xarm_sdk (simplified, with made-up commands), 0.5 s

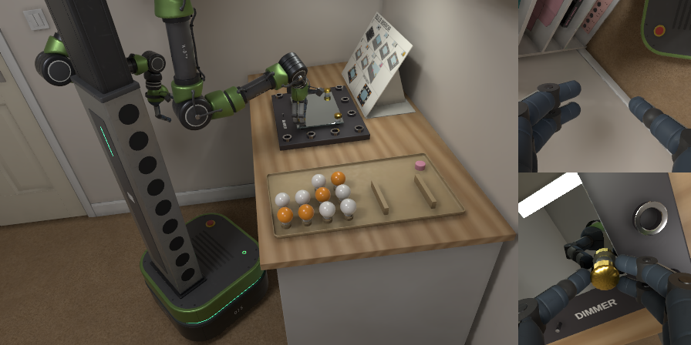R 426 -270 867, -1 0 -100, -86 -50 1, 22, tips 0 -21 145, 12 18 146, -12 18 146. L 164 220 842, 39 0 -92, -92 0 -39, 46, tips 0 32 145, 12 -31 147, -12 -30 147. Base. Camera -439 -1171 1594, 46 65 -61, 75 -65 -12
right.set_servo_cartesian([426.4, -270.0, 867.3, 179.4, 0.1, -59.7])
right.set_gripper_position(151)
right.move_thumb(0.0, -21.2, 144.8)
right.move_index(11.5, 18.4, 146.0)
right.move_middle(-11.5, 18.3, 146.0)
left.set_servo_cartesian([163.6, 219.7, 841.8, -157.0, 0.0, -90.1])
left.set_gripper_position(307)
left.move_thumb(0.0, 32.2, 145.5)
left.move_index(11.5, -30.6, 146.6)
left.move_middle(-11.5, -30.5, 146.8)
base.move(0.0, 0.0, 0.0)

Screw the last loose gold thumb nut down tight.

right.set_servo_cartesian([427.9, -269.7, 867.6, 180.2, 0.1, -46.2])
right.set_gripper_position(3)
right.move_thumb(0.0, 4.6, 133.6)
right.move_index(11.5, -3.8, 137.7)
right.move_middle(-11.5, -3.0, 137.6)
left.set_servo_cartesian([163.8, 219.6, 841.8, -157.1, 0.0, -90.1])
left.set_gripper_position(308)
left.move_thumb(0.0, 32.8, 145.9)
left.move_middle(-11.5, -30.9, 146.5)
base.move(0.2, 0.0, 0.0)
